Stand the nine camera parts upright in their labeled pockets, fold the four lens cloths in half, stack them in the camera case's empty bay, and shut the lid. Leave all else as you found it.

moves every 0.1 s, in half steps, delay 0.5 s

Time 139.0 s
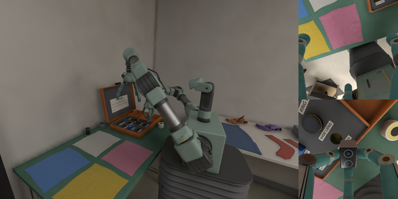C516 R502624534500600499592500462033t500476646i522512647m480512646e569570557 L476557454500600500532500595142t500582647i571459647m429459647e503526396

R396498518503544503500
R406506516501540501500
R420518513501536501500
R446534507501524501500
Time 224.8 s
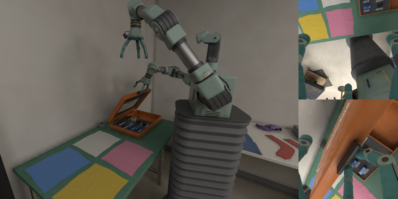C516 R485571556460589522578546457068t500422645i520512647m479512647e564528585 L481497461500600500515500599142t500582647i571459647m429459647e519466408

R475498512t500496499 B487505500
R473496511t500497499 B487504500
R472496512t500496499 B486505500
R469496515t500496499 B485505500
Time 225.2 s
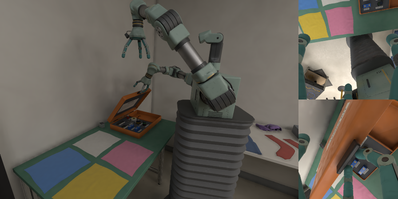C516 R485571556460589522578546457070t500418645i520512647m479512647e565528583 L485497459500600500515500599142t500582647i571459647m429459647e522466406

R468496517t500496499 B485506500
R467494515t500495498 B485506500
R465496517t500494497 B484506500
R464496515t500494496 B483506500
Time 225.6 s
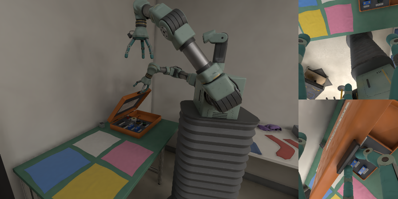C516 R485571556460589522578546457074t500413643i520512647m479512647e568528580 L489497457500600500515500599142t500582647i571459647m429459647e527466403

R465496517t500494496 B483506500
R467496518 B484506500
R467496518t500498499 B484506500
R464498518t500499500 B484506500
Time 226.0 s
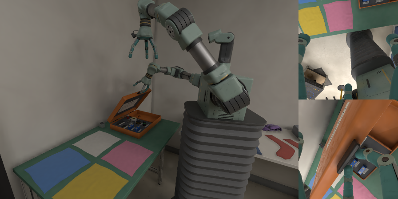C516 R485571556460589522578545457077t500407642i520512647m479512647e570528576 L495497454500600500515500599142t500582647i571459647m429459647e532466400

R465498517t500498499 L501500496 B484506500
R467496515t500497498 B485505500
R469496515t500499499 B485505500
R469496515 B486505500
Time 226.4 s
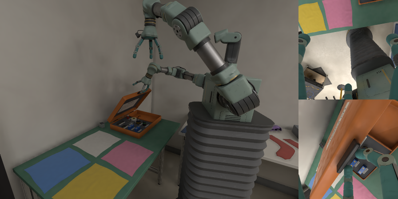C516 R486571556460589522578546457083t500400637i520512647m479512647e573528570 L502497450500600500515500599142t500582647i571459647m429459647e539466397

R472496515 B487505500
R475494512t500499499 B488504500
R476496511 B489504500
R478496509 B490504500
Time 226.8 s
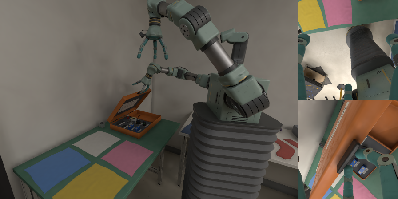C516 R485571556460589522578545457084t500397636i520512647m479512647e575528565 L508497447500600500515500599142t500582647i571459647m429459647e545466393

R481496509 B491503500
R483496506 B492502500
R486496506 B494502500
R490496505 B495502500
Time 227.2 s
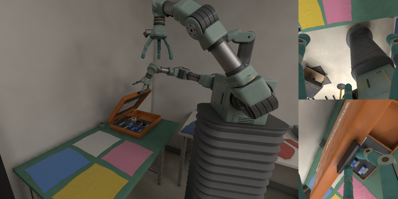C516 R485571556460589522578545457085t500397636i520512647m479513647e577528560 L513497444500600500515500599142t500582647i571459647m429459647e550466391

R492496503 B497502500
hold
hold
hold
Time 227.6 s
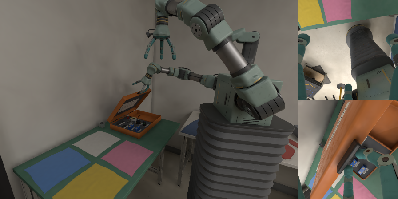C516 R485571556460589522578545457085t500396635i520513647m479513647e578528557 L516497442500600500515500599142t500582647i571459647m429459647e554466389

hold
hold
hold
hold
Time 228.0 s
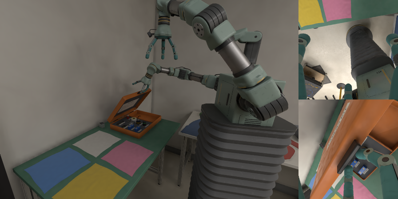C516 R485571556460589522578546457085t500396635i520513647m479513647e578528555 L518497441500600500515500599142t500582647i571459647m429459647e555466388

hold
hold
R506500497
R510504495
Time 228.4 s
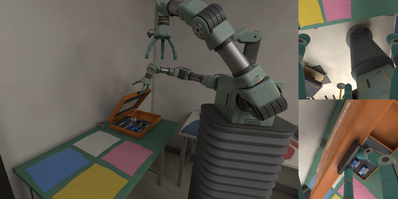C516 R485571556460589522578546457085t500396635i520513647m479513647e578528555 L518497441500600500515500599142t500582647i571459647m429459647e555466388

R514510494
R517514491
R519518488501500501500
R525522485
R528528482
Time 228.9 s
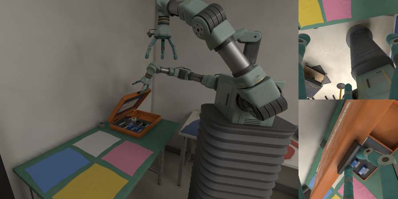C516 R485571556460589522578546457085t500396635i520513647m479513647e578528555 L518497441500600500515500599142t500582647i571459647m429459647e555466388

R532532481500500503500
R533532482
R535532480502500504500
R535534480
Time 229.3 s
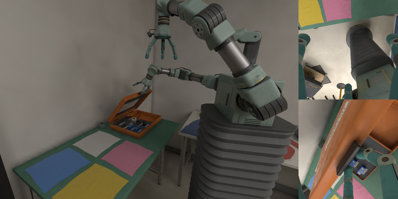C516 R487573556460589522578546457085t500396635i520512647m479512647e580530556 L518497441500600500515500599142t500582647i571459647m429459647e555466388

R533534479
R531532482501500501500
R526528484
R524524486501500501500
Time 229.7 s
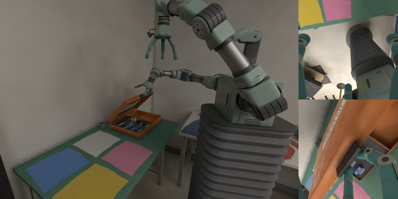C516 R491579553459588523577547457085t500396635i520512647m479512647e584533559 L518497441500600500515500599142t500582647i571459647m429459647e555466388

R518520489
R512512492
R508506494
hold
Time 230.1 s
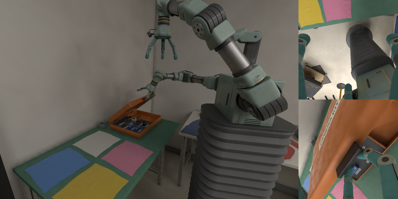C516 R497585550457587523576549458085t500396635i520512647m479512647e588536561 L518497441500600500515500599142t500582647i571459647m429459647e555466388

hold
hold
hold
L504502496
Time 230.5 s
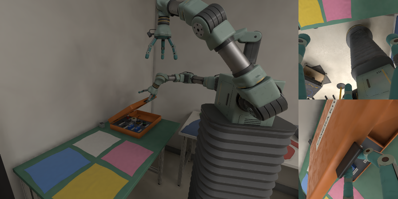C516 R500589548457587524576549458085t500396635i520512647m479513647e590538562 L518497441500600500515500599142t500582647i571459647m429459647e555466388

Re496504499 L504506496e497510509
Re496508499 L504512496e497518509
Re496512499 L504518496e499524510
Re494516497 L504522496e499530510
R503494497e494518497 L504528496e497534509
Re494520497 L504534496e497540509
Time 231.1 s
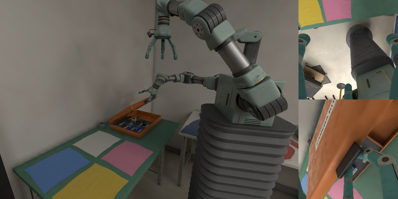C516 R500590548457587524576549458085t500396635i520512647m479513647e590538562 L518497441500600500515500599142t500582647i571459647m429459647e555466388

Re494522497 L504540496e497546509
Re493526496 L504544496e499550510
Re493528496 L504546496e499554510
Re493530496 L504550496e497556509
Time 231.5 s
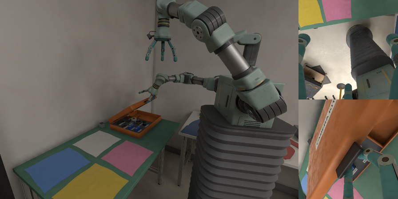C516 R500590548457587524576549458085t500396635i520512647m479513647e590540562 L518500441500600500515500599142t500582647i571459647m429459647e555469388

Re491528495 L504552496e496558507
Re491528495 L504556496e495560506
Re491530495 L503556497e495560506
Re491528495 L503556497e495558506
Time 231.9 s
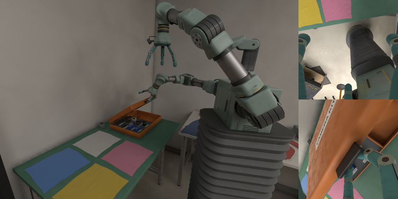C516 R500590548457587524576549458085t500396635i520513647m479513647e590543562 L518506441500600500515500599142t500582647i571459647m429459647e555476388

Re491528492 L503554497e494556503
Re491526492 L504554496e494556503
Re491526492 L504552496e496556504
Re491526492 L504550496e497556509
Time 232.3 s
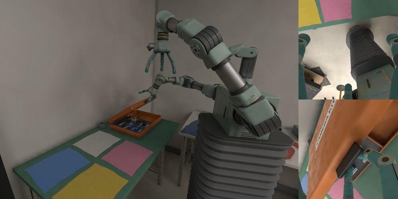C516 R500590548457587524576549458085t500396635i520513647m479513647e590548562 L518515441500600500515500599142t500582647i571459647m429459647e555485387

Re491526492 L504546496e500554511
Re490526490 L504540496e502554515
R501496496e491524492 L504536496e502548515
Re491520492 L503530497e502540513
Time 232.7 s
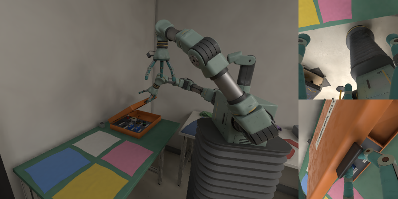C516 R500590548457587524576549458086t500396635i520513647m479513647e589553561 L518525441500600500515500599142t500582647i571459647m429459647e554494387

Re493516493 L503526497e499532510
L503520497e497524509
R503498497 L504514496e496520507
L504508496
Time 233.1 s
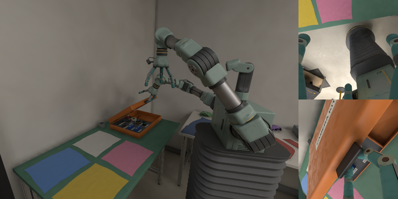C516 R500590548457587524576549458086t500396635i520513647m479513647e588557560 L518533441500600500515500599142t500582647i571459647m429459647e555503387

hold
hold
R504500496
R505504494501500501500
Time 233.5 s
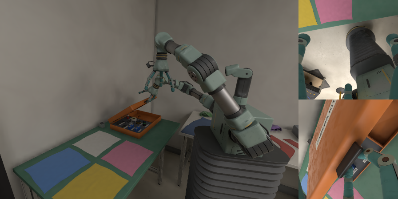C516 R500590548457587524576549458086t500396635i520513647m479513647e588560559 L518538441500600500515500599142t500582647i571459647m429459647e555508388

R508510494
R511514491
R514518491500500503500
R518524489
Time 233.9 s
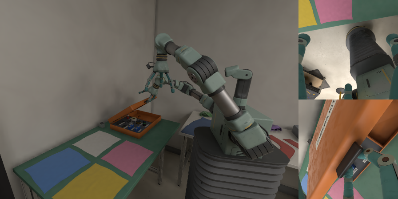C516 R500590548457587524576549458086t500396635i520513647m479513647e588560559 L518539441500600500515500599142t500582647i571459647m429459647e555509388

R522532488
R524538486501500501500
R525544485
R526548484503500503500
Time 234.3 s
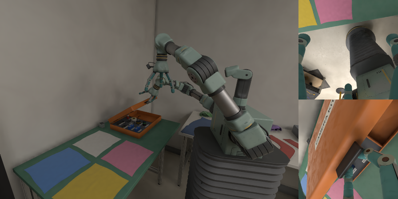C516 R501592547457587524576550458085t500396635i520513647m479513647e588561560 L518539441500600500515500599142t500582647i571459647m429459647e555509388

R526552484
R525554485502500504500
R524554486
R522554488
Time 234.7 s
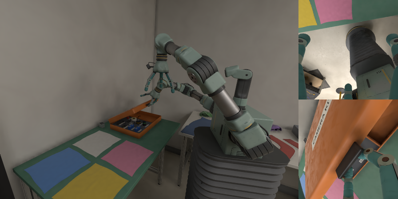C516 R504597546455586524575551458085t500396635i520513647m479513647e591564562 L518539441500600500515500599142t500582647i571459647m429459647e555509388

R521556487501500501500
R519556488503500503500
R518556489
R517556491
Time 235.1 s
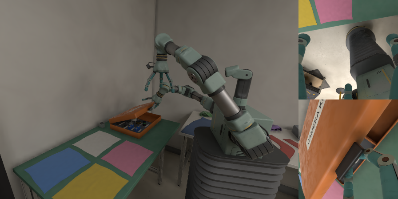C516 R509607543454585526574553459085t500396635i520513647m479513647e594569564 L518539441500600500515500599142t500582647i571459647m429459647e555509388

R512554492500500503500
R510552493
R508548494502500504500
R508544494
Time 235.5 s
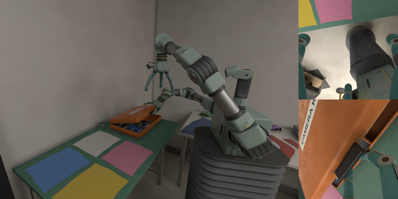C516 R512617541453584526573554459085t500396635i520513647m479513647e597574565 L518539441500600500515500599142t500582647i571459647m429459647e555509388

R507540496
R504536496
R503530497501500501500
R503526497
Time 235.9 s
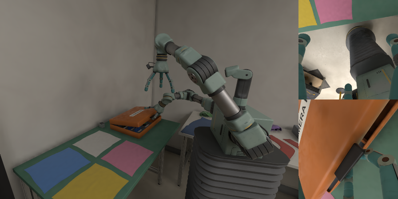C516 R514626540452583527573555459086t500396635i520513647m479513647e599578566 L518539441500600500515500599142t500582647i571459647m429459647e555509388

R501520499
R503520497
R503516497e496502499
R503514497
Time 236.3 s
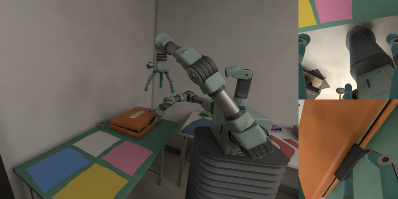C516 R515634540451583527572556460086t500396635i520513647m479513647e600582566 L518539441500600500515500599142t500582647i571459647m429459647e555509388

R503510497501498501500
R503508497
R503508497
R501506499
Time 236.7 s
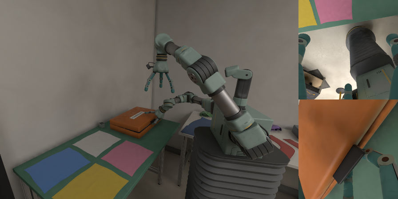C516 R515638540450582528572557460085t500396635i520512647m479512647e600584566 L518539441500600500515500599142t500582647i571459647m429459647e555509388

R501504499
hold
hold
hold
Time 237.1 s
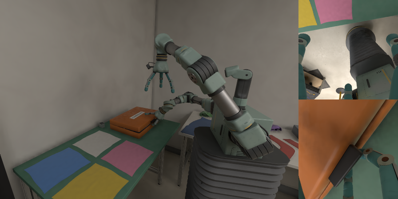C516 R515641540450582528572557461085t500396635i520512647m479512647e600584566 L518539441500600500515500599142t500582647i571459647m429459647e555509388

R507496496
R514496491
R526494484
R537492477500502500500
R540484477496510499500
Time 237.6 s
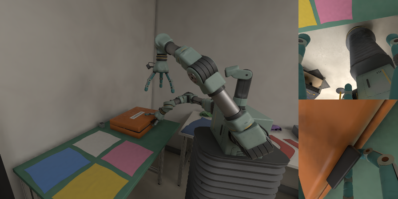C516 R515642540450582528572558461085t500396635i520512647m479512647e600585566 L518539441500600500515500599142t500582647i571459647m429459647e555509388

R536476479490518499500
R524468486486526498500
R511464491483532498500
R501462496481536496500
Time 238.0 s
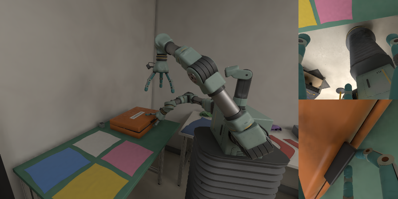C516 R516642539450582528572558461085t500396635i520512647m479512647e601585566 L518539441500600500515500599142t500582647i571459647m429459647e555509388

R500462497480538495500
R497460497480538495500
R499460499481538496500
R497460500481538496500
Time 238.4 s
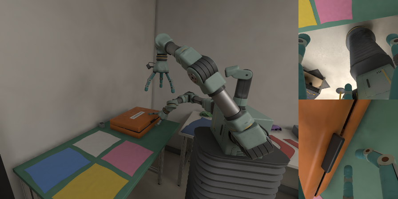C516 R523638536453584528568555450085t500396635i520512647m479512647e602584567 L518539441500600500515500599142t500582647i571459647m429459647e555509388

R497460500480540498500
R499460499479540496500
R499462499479538496500
R497460500480538495500
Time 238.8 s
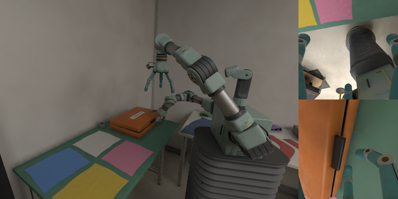C516 R522632536461588528556546431085t500396635i520512647m479512647e599581566 L518539441500600500515500599142t500582647i571459647m429459647e555509388

R497462500481538496500
R497460500481538496500
R499460499481538496500
R499460499479538496500
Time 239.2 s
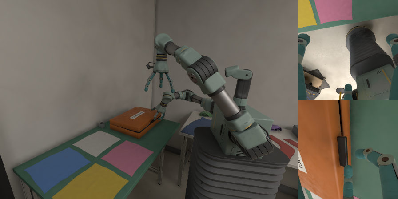C516 R522626536469592525538536415085t500396635i520512647m479512647e595579565 L518539441500600500515500599142t500582647i571459647m429459647e555509388

R499462499479538496500
R499466501481534496500
R499468501486532498500
R500472500489526498500
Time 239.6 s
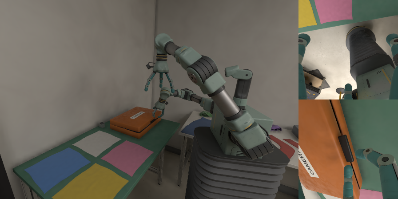C516 R521620536476595520519525405085t500396635i520512647m479512647e593577564 L518539441500600500515500599142t500582647i571459647m429459647e555509388

R501476499490522499500
R501482499493516499500
R501486499493510499500
hold
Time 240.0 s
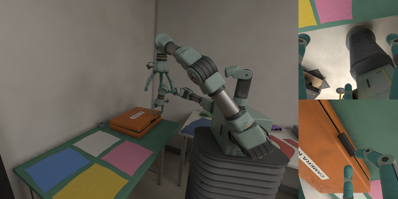C516 R521615536481597514500514401085t500396635i520512647m479512647e591575563 L518539441500600500515500599142t500582647i571459647m429459647e555509388

hold
hold
B500500501
B503498507
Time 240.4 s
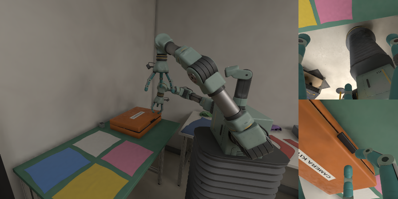C516 R521612536484598510487508401085t500396635i520512647m479512647e590573562 L518539441500600500515500599142t500582647i571459647m429459647e555509388

B507494519
B513490533
B518486546
B523483557
B527480566
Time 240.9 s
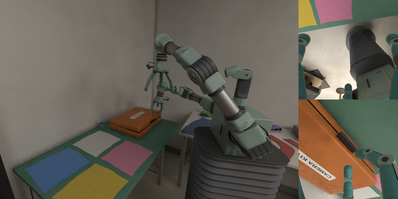C516 R521611536485598508485506401085t500396635i520512647m479512647e590573562 L518539441500600500515500599142t500582647i571459647m429459647e555509388

B530479573
B532478577
B532478578
B531478577
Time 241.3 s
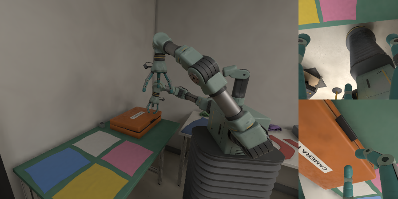C516 R511610532484598507491506401085t500396635i520512647m479512647e574573562 L515539437500600500508500600142t500582647i571459647m429459647e554510387

B529479573
B527481567
L507498498 B523483557
B518486546
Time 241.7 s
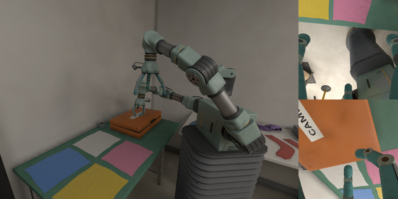C516 R477611514483598503514506401085t500396635i520512647m479512647e536573558 L502539422500600500486500599142t500582647i571459647m429459647e552509381

B513490533
B508494520
B503497511
B502496516
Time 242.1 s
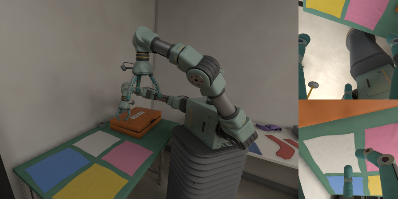C516 R453611492483599500532506405085t500396635i520512647m479512647e499573545 L494539406500600500468500595142t500582647i571459647m429459647e552509376

B503492532
B506487549
B508484560
B509484563
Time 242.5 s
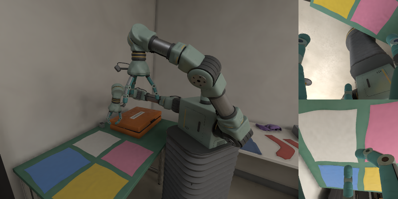C516 R439611476483599498544506410085t500396635i520512647m479512647e481573536 L491539396500600500456500590142t500582647i571459647m429459647e553509373

B508485558
B506488545
B503493527
hold
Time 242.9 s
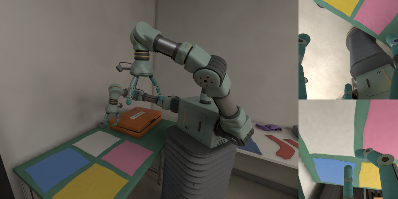C516 R437610468482598497549506413085t500396635i520512647m479512647e472573529 L494539391500600500450500587142t500582647i571459647m429459647e556509372

hold
hold
hold
hold
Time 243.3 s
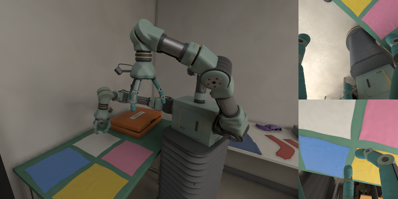C516 R427611442484599494565506424085t500396635i520512647m479512647e454573511 L497540377501600500435500576142t500582647i571459647m429459647e563509371

hold
hold
hold
R502496510500502500500t500515509i511506500m490506500
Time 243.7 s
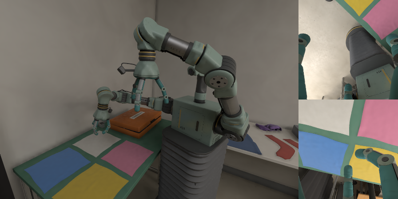C516 R428610440484598493566506425085t500396635i520512647m479512647e452573510 L500539377500600500434500575142t500582647i571459647m429459647e564509371

R498500520500506500500t500533512
R491502536500510500500t500530509
R488504549500514500500t500523503
R484504564499518499500t500519500
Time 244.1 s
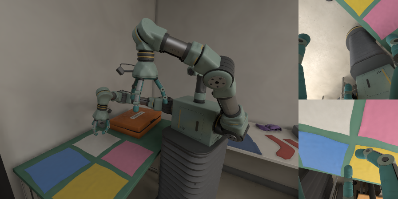C516 R427611440484598493566506425085t500396635i520512647m479512647e452573510 L499539376500600500434500575142t500582647i571459647m429459647e563509371

R481504578500522497500t500521500
R478506594500528497500t500518500
R472508606500532497500t500513500
R470510611500534497500t500512500
